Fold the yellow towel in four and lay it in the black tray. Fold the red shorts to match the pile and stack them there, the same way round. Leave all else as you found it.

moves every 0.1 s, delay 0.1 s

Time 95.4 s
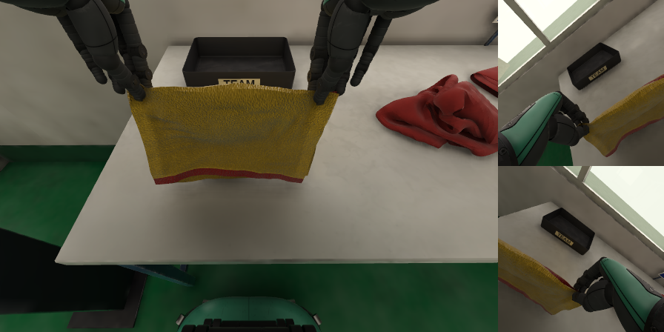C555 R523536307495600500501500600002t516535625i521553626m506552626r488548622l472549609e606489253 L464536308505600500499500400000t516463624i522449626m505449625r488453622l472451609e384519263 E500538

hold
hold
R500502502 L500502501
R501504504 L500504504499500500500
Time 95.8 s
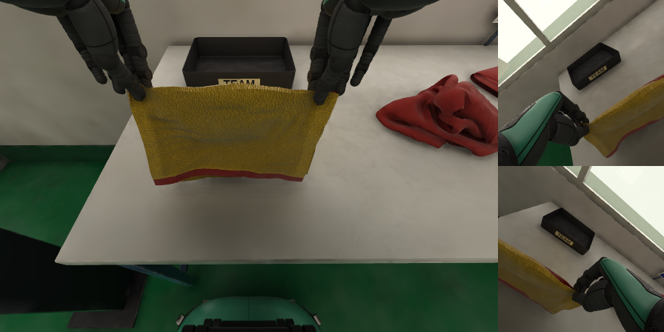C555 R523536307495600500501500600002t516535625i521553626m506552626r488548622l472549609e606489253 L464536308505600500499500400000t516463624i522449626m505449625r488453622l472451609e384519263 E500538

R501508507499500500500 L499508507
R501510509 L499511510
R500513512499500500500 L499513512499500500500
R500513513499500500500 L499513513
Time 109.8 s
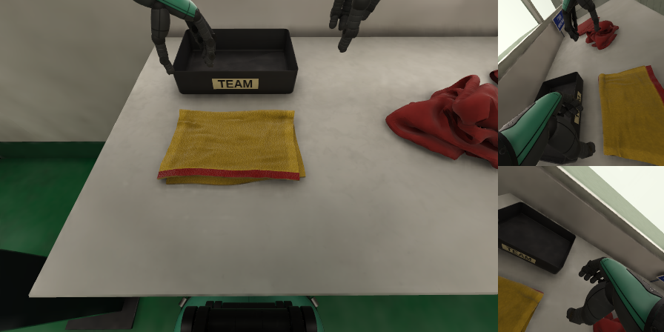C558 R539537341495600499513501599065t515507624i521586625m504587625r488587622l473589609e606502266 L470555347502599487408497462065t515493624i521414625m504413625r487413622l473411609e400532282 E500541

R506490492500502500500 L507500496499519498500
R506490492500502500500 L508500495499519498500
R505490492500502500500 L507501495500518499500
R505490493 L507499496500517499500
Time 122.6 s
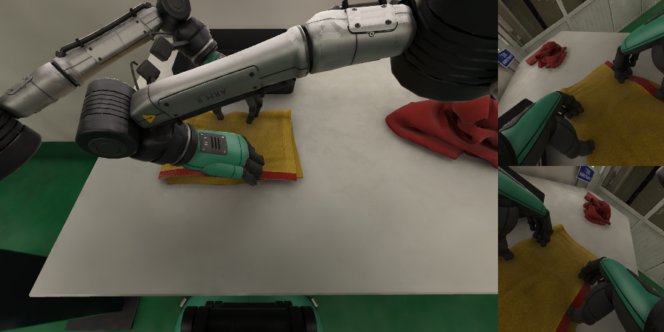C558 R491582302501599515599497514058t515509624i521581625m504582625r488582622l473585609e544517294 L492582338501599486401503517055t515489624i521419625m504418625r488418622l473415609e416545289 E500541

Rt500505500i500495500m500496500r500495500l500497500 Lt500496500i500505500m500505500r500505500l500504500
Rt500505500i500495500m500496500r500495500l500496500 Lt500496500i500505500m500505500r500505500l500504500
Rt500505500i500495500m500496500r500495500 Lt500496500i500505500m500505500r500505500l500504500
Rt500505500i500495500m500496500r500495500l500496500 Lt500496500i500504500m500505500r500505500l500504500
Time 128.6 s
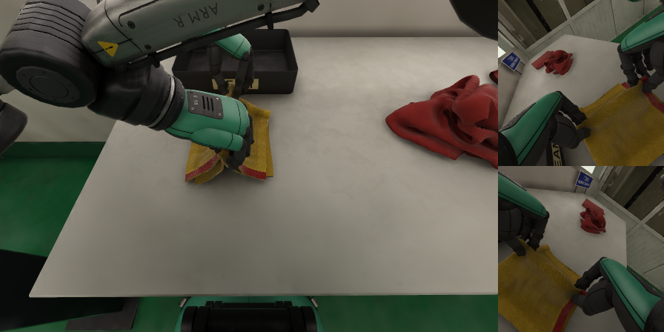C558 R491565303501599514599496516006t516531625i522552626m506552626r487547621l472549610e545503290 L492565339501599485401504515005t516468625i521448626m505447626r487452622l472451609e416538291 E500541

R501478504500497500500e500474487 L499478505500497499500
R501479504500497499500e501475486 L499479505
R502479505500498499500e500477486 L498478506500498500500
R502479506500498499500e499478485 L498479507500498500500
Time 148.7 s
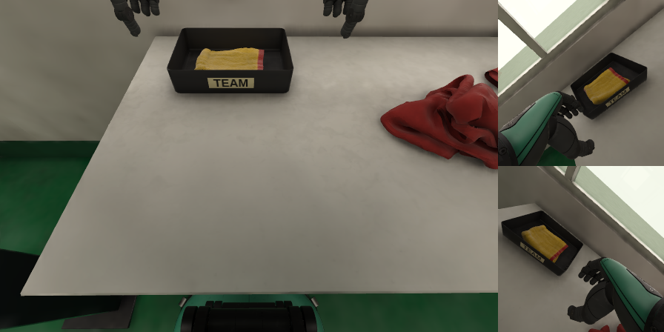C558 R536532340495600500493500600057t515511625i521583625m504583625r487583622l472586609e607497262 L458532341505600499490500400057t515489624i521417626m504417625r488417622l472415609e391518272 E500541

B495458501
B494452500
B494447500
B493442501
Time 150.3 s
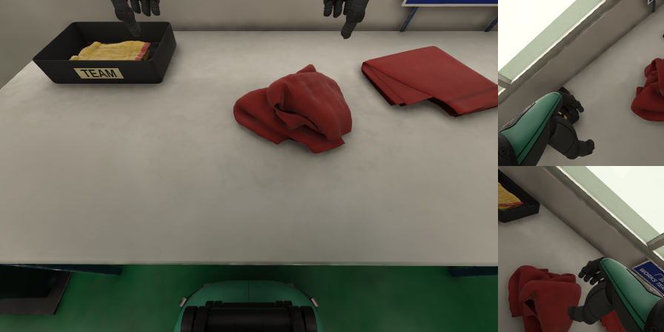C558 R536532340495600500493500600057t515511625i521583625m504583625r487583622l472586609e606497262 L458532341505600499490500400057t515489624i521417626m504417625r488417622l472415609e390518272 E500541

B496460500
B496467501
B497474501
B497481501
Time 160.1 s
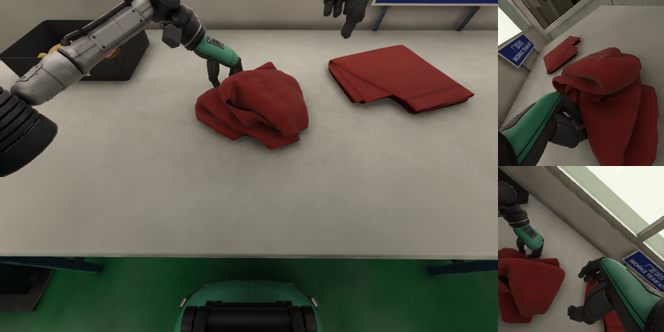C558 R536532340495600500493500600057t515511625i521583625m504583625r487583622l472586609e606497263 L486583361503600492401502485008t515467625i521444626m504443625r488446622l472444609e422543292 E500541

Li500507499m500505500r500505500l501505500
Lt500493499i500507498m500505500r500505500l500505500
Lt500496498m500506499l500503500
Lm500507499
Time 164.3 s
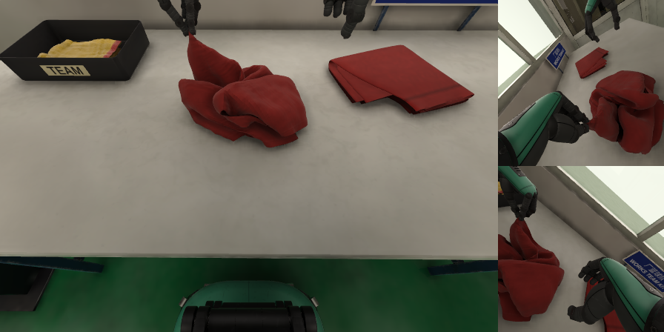C558 R536532340495600500493500600057t515511625i521583625m504583625r487583622l472586609e606497262 L467546369516599497407514467000t516460625i522448626m503453624r488453622l472451609e415529291 E500541

L492477495503495495500
L493476494503494495500
L494476494503494496500e484495491
L494476493502495496500e485493490
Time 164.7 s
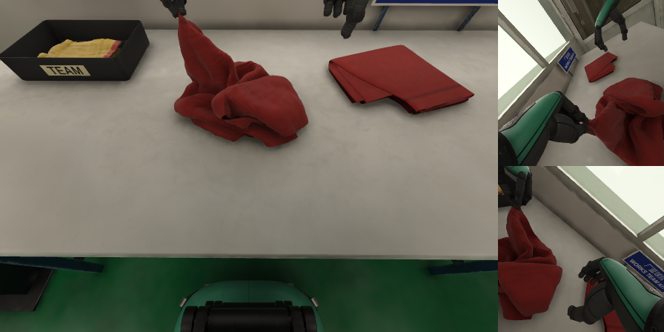C558 R536532340495600500493500600057t515511625i521583625m504583625r487583622l472586609e606497262 L465537367522597503411522461000t516460625i522448626m503453624r488453622l472451609e409529287 E500541

L494475492502495495500
L495476491502495495500
L495476491503494495500
L496476491503494496500
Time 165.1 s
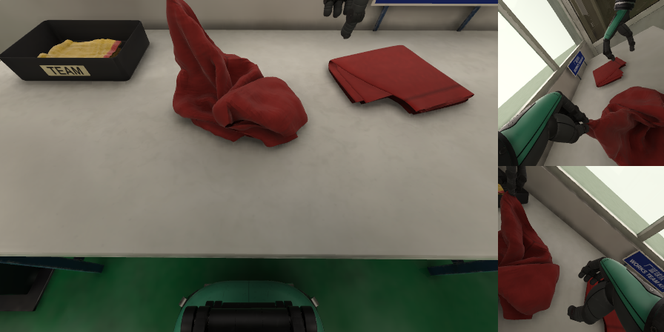C558 R536532340495600500493500600057t515511625i521583625m504583625r487583622l472586609e606497262 L463528365528596508415528455000t516460625i522448626m503453624r488453622l472451609e403526284 E500541

L496476490503495496500
L497477490502496496500
L498480491502496496500
L499485494502496497500
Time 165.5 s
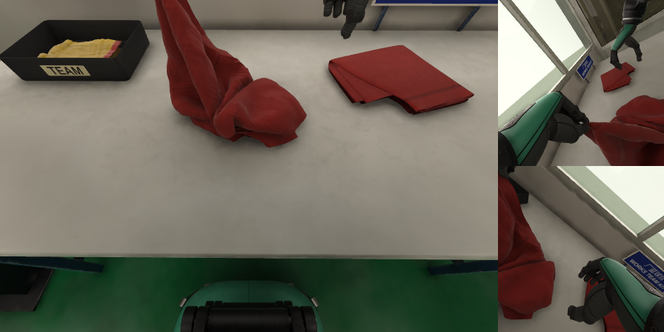C558 R536532340495600500493500600057t515511625i521583625m504583625r487583622l472586609e606497262 L461518361532594514421535450000t516460625i522448626m503453624r488453622l472451609e398526280 E500541

L499490496
L499494497500499499500
hold
hold
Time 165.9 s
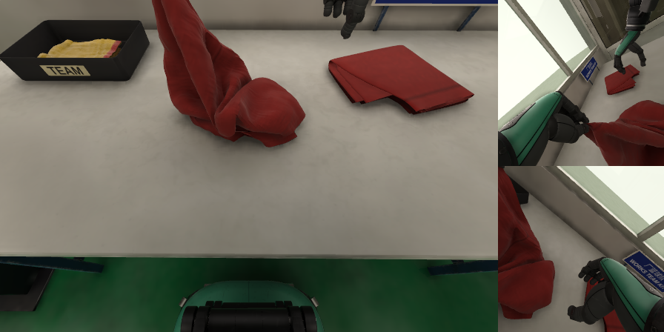C558 R536532340495600500493500600057t515511625i521583625m504583625r487583622l472586609e606497262 L461515360534593516423537448000t516460625i522448626m503453624r488453622l472451609e396525279 E500541

hold
L500496499501500499500
L501492498502499499500
L500486497502498498500
L501482496503498497500
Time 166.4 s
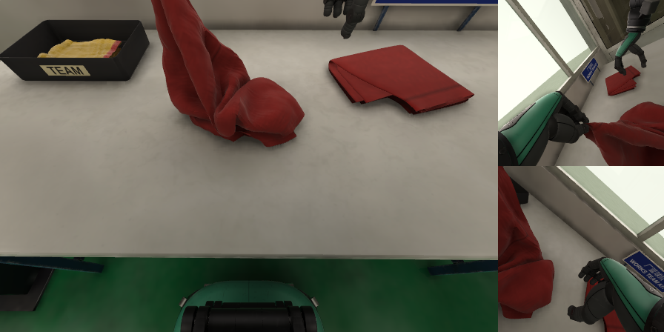C558 R536532340495600500493500600057t515511625i521583625m504583625r487583622l472586609e606497262 L461513359535592517424539448000t516460625i522448626m503453624r488453622l472451609e396525278 E500541

L501478496504497496500
L501476495505497496500
L501474495505497496500e496493495
L501473495505497496500e496492495
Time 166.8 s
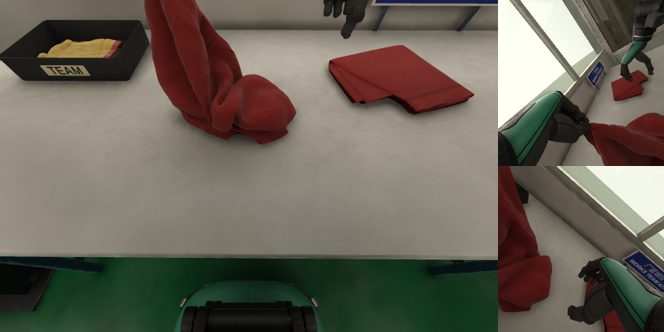C558 R536532340495600500493500600057t515511625i521583625m504583625r487583622l472586609e606497262 L462506358538589523428545448000t516460625i522448626m503453624r488453622l472451609e395524277 E500541

L501474495504496496500
L501474495504496495500
L502474495505497495500
L502474494505497495500
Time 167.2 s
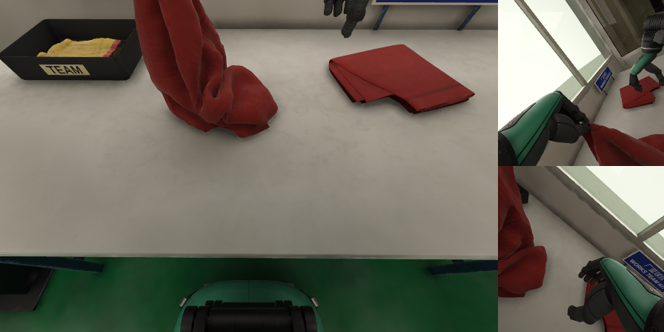C558 R536532340495600500493500600057t515511625i521583625m504583625r487583622l472586609e606497262 L462495356542585531433552447000t516460625i522448626m503453624r488453622l472451609e393521276 E500541

L502475494505497496500
L502474495505497496500
L502474495504497496500
L502474495504497496500
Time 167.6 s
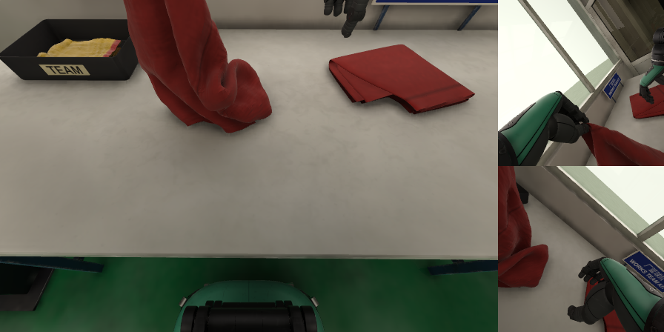C558 R536532340495600500493500600057t515511625i521583625m504583625r487583622l472586609e606497262 L463485355546580538439560448000t516460625i522448626m503453624r488453622l472451609e393519275 E500541

L503475495504498496500e501491499
L503474495504498496500e501490498
L502475495504498496500
L503473495504498496500
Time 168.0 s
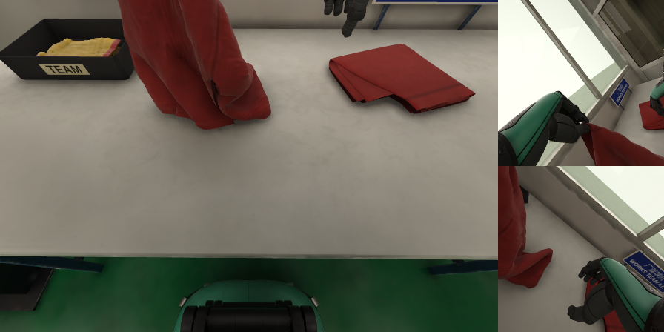C558 R536532340495600500493500600057t515511625i521583625m504583625r487583622l472586609e606497262 L464475353549576544444565450000t516460625i522448626m503453624r488453622l472451609e394515275 E500541

L503476495503498497500t504463481
L504475495503498496500
L504475495504497496500
L503474495504497496500
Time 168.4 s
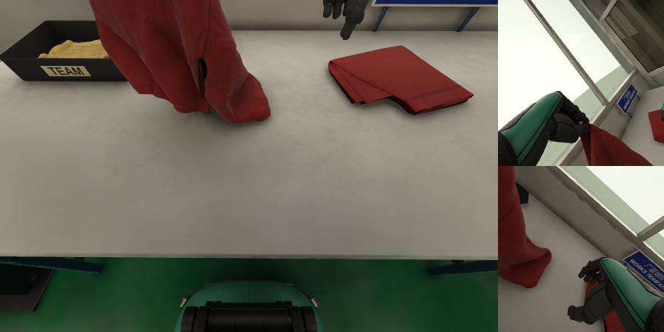C558 R536532340495600500493500600057t515511625i521583625m504583625r487583622l472586609e606497262 L466465352551571549449571451000t516460625i522448626m503453624r488453622l472451609e395512275 E500541

L503473495504498496500m502508496
L504475495504498496500
L504477496503498497500
L503480496503498497500
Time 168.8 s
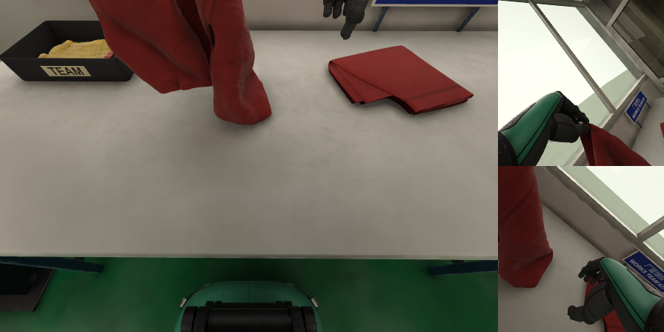C558 R536532340495600500493500600057t515511625i521583625m504583625r487583622l472586609e606497262 L467455350553565554454576454000t516460625i522448626m502453624r488453622l472451609e397509276 E500541

L502484497
L502489497502499498500e500494497
hold
L499497499
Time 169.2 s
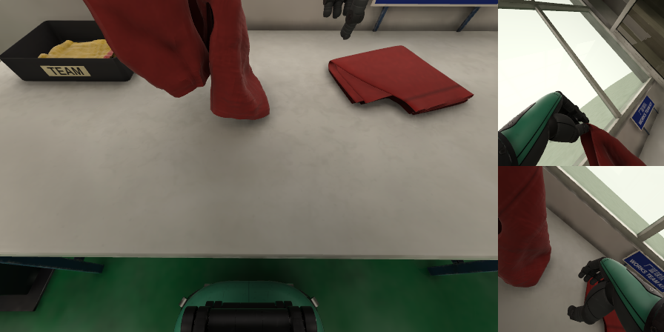C558 R536532340495600500493500600057t515511625i521583625m504583625r487583622l472586609e606497262 L468448349554562557458579455000t516460625i522448626m502453624r488453622l472451609e399506276 E500541

hold
hold
E500499
E500486
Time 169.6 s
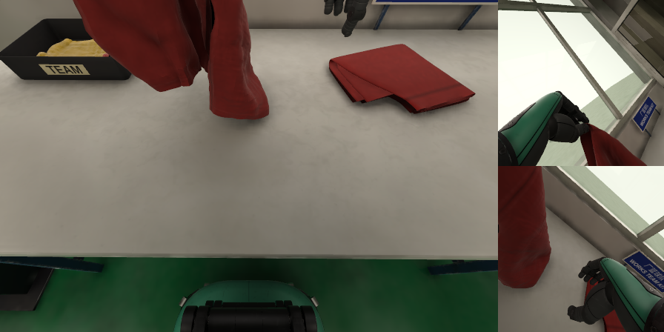C558 R536532340495600500493500600057t515511625i521583625m504583625r487583622l472586609e606497262 L468447349554561557458579455000t516460625i522448626m502453624r488453622l472451609e399505275 E500541

E500459
E500424
E500392
E500375
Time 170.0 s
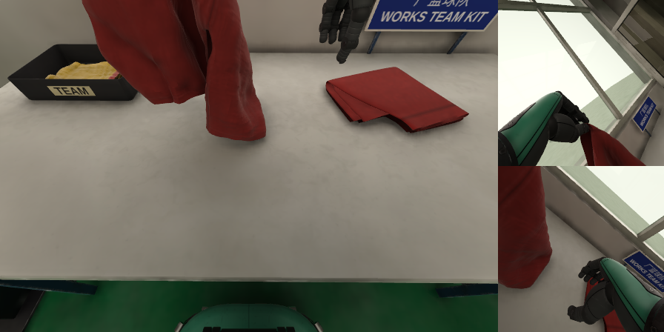C551 R536534338495600500493500600057t515511625i521583625m504583625r487583622l472586609e606499260 L468449347554561557458579455000t516460625i522448626m502453624r488453622l472451609e399507274 E500534

E500376
E500395
E500429
hold
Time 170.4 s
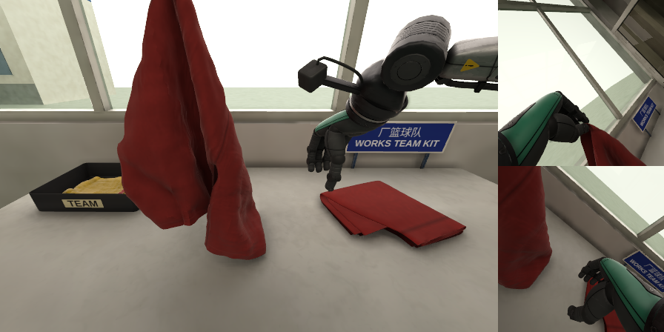C522 R535544334495600500493500600057t515511625i521583625m504583625r487583622l472586609e606510257 L468460343554561558458579455000t516460625i522448626m502453624r488453622l472451609e399518269 E500506

hold
hold
hold
hold
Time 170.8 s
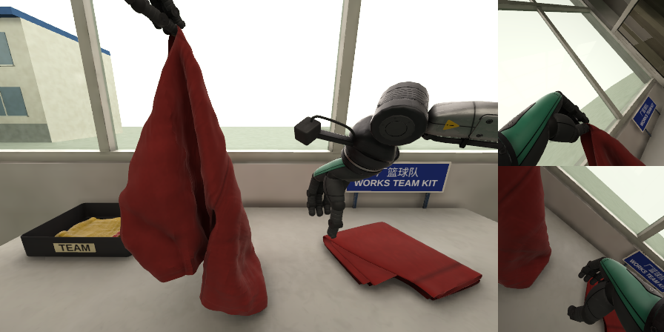C515 R535547334495600500492500600057t515511625i521583625m504583625r487583622l472586609e606513257 L468463343554561558458579455000t516460625i522448626m502453624r488453622l472451609e398521269 E500498

hold
hold
hold
hold
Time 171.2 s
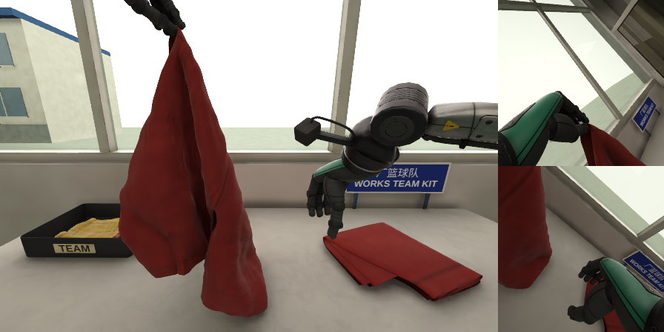C515 R535547334495600500492500600057t515511625i521583625m504583625r487583622l472586609e606513257 L468463343554561558458579455000t516460625i522448626m502453624r488453622l472451609e398521269 E500498

hold
hold
hold
hold
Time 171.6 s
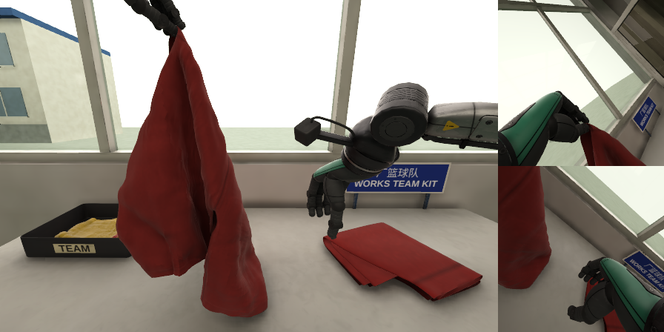C515 R535547334495600500492500600057t515511625i521583625m504583625r487583622l472586609e606513257 L468463343554561558458579455000t516460625i522448626m502453624r488453622l472451609e398521269 E500498

hold
hold
hold
hold
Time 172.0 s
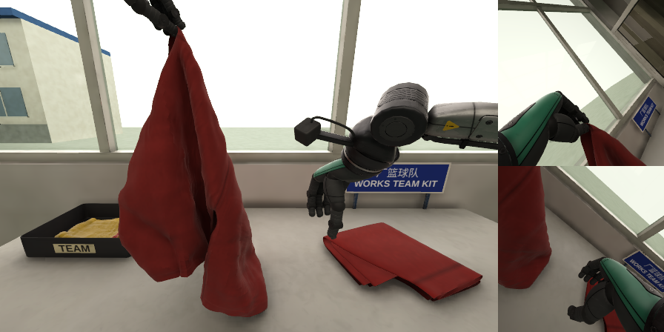C515 R535547334495600500492500600057t515511625i521583625m504583625r487583622l472586609e606513257 L468463343554561558458579455000t516460625i522448626m502453624r488453622l472451609e398521269 E500498

hold
hold
hold
hold
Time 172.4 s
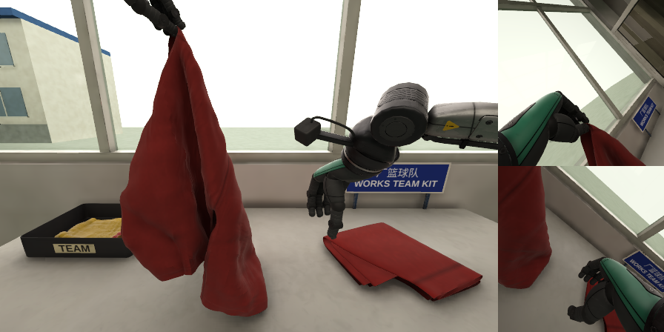C515 R535547334495600500492500600057t515511625i521583625m504583625r487583622l472586609e606513257 L468463343554561558458579455000t516460625i522448626m502453624r488453622l472451609e398521269 E500498

hold
hold
hold
hold
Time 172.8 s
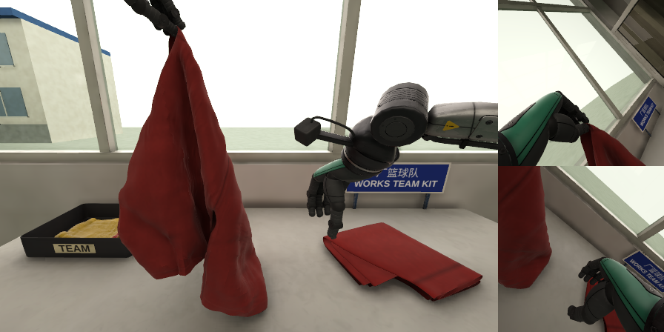C515 R535547334495600500492500600057t515511625i521583625m504583625r487583622l472586609e606513257 L468463343554561558458579455000t516460625i522448626m502453624r488453622l472451609e398521269 E500498

hold
hold
hold
hold
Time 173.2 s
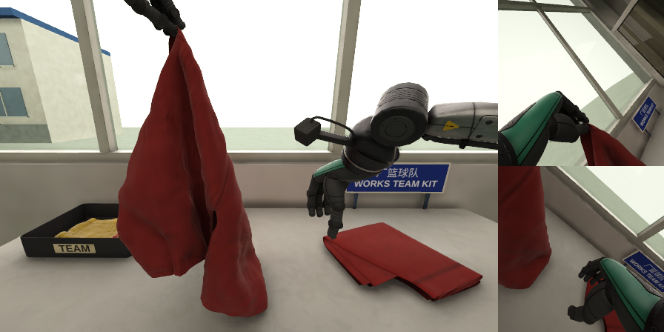C515 R535547334495600500492500600057t515511625i521583625m504583625r487583622l472586609e606513257 L468463343554561558458579455000t516460625i522448626m502453624r488453622l472451609e398521269 E500498

hold
hold
hold
hold
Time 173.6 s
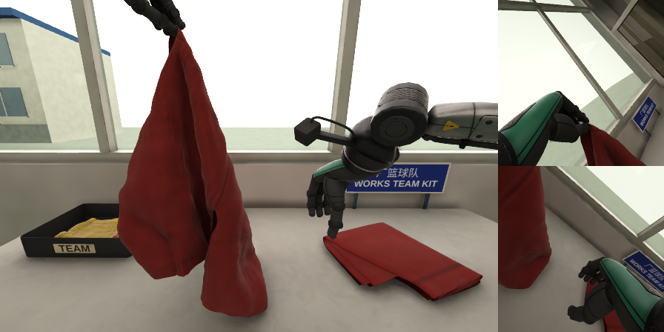C515 R535547334495600500492500600057t515511625i521583625m504583625r487583622l472586609e606513257 L468463343554561558458579455000t516460625i522448626m502453624r488453622l472451609e398521269 E500498

hold
hold
hold
hold
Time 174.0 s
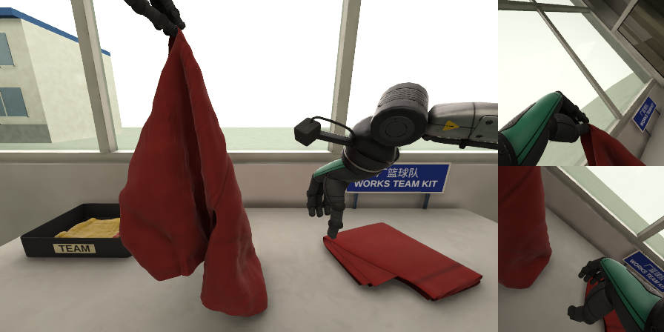C515 R535547334495600500492500600057t515511625i521583625m504583625r487583622l472586609e606513257 L468463343554561558458579455000t516460625i522448626m502453624r488453622l472451609e398521269 E500498

hold
hold
L501497498500501500500
L501495497501502499500
L501491495502504498500
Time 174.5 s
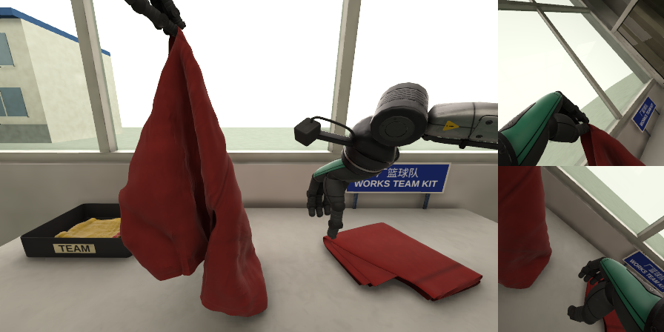C515 R535547334495600500492500600057t515511625i521583625m504583625r487583622l472586609e606513257 L468462343554561557458579455000t516460625i522448626m502453624r488453622l472451609e399520269 E500498

L501489493502505497500
L502487492502506496500
L503486491503507495500
L503486492503508495500
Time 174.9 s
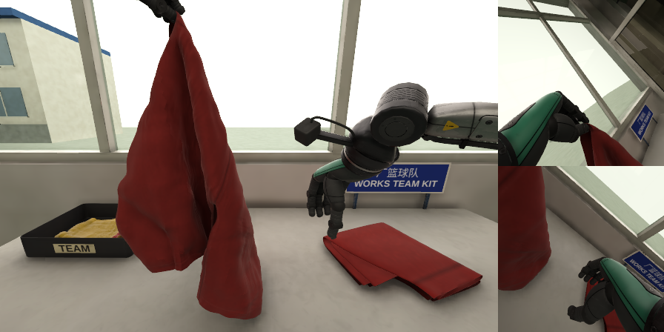C515 R535547334495600500492500600057t515511625i521583625m504583625r487583622l472586609e606513257 L469458340561557555459582461000t516460625i522448626m502453624r488453622l472451609e400521270 E500498

L503485492503508496500
L503486491503508496500
L503486491504508495500
L502488491503507495500
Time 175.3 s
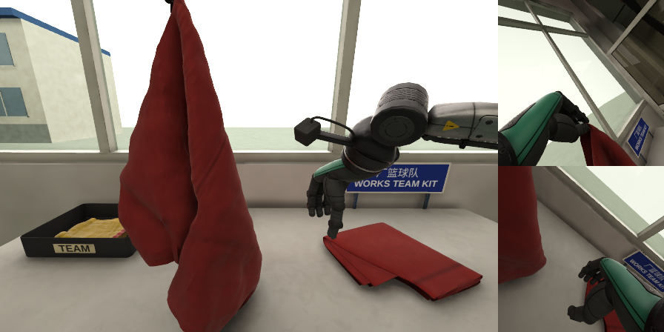C515 R535547334495600500492500600057t515511625i521583625m504583625r487583622l472586609e606513257 L470452337570551550459586469000t516460625i522448626m502453624r488453622l472451609e402521272 E500498

L502489492503507495500
L503490492503508495500
L503491492503508495500
L502492492503508496500
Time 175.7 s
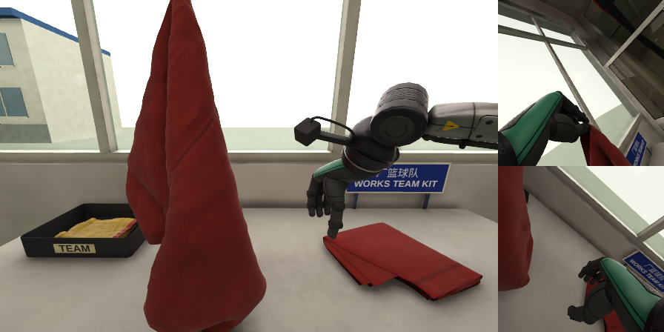C515 R535547334495600500492500600057t515511625i521583625m504583625r487583622l472586609e606513257 L472448334579544544463590477000t516460625i522448626m502453624r488453622l472451609e404522274 E500498

L502493492503508496500
L502494493503508496500
L502495493502508496500
L502495493501509497500
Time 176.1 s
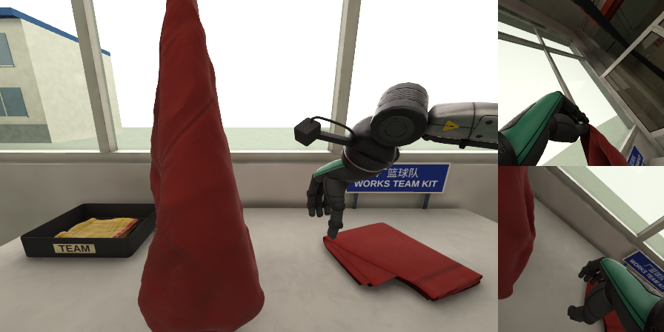C515 R535547334495600500492500600057t515511625i521583625m504583625r487583622l472586609e606513257 L472445331585537537466593485000t515460625i522448626m502453624r488453622l472451609e406524276 E500498

L502495493500509498500
L502496493500509499500
L502496493500509498500
L503496493500509498500
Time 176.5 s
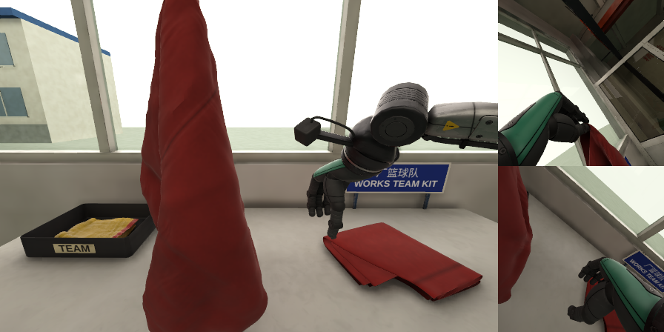C515 R535547334495600500492500600057t515511625i521583625m504583625r487583622l472586609e606513257 L473444328590535526466594490000t515460625i522448626m502453624r488453622l472451609e410524278 E500498

L503496493500509498500
L503496493500509499500
L502497494500509499500
L502496494500510498500e507496501
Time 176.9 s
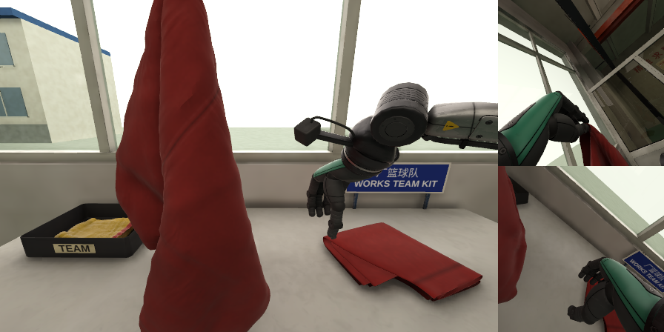C515 R535547334495600500492500600057t515511625i521583625m504583625r487583622l472586609e606513257 L474442325593533514467594494000t515460625i522448626m502453624r488453622l472451609e414523280 E500498

L502497494500510498500e507496502
L502497493500509498500
L502497494500509498500
L502497494500509498500
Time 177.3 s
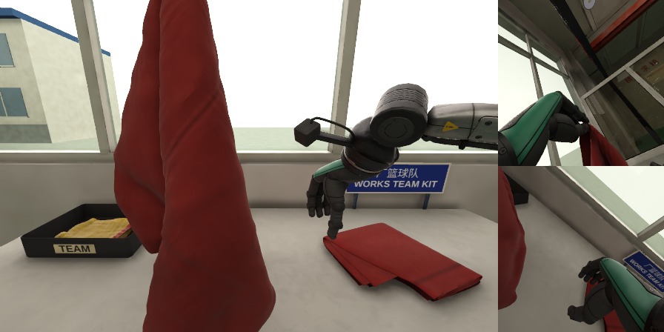C515 R535548334495600500492500600057t515511625i521583625m504583625r487583622l472586609e606513257 L475442322595531502469595498000t515460625i522448626m502453624r488453622l472451609e417521281 E500498

L503498494500509498500
L502498494500509499500
L502498494500509499500
L502497493501509498500
